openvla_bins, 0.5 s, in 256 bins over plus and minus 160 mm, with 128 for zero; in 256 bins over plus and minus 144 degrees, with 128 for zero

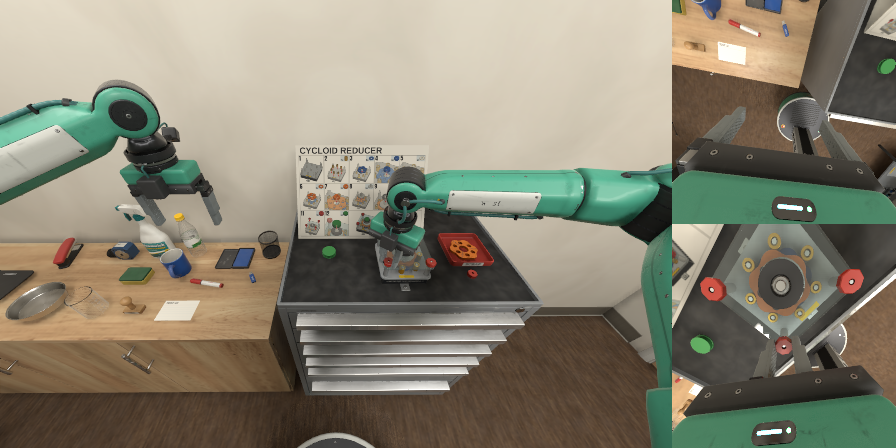R 135 92 570, -1 76 65, 79 40 -46, 23. L -310 -12 469, 0 77 64, 100 -1 1, 110. Base. Camera 531, 0 -76 -65

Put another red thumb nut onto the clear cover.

128 128 128 127 172 165 28 128 128 128 128 128 128 255 128 128 128
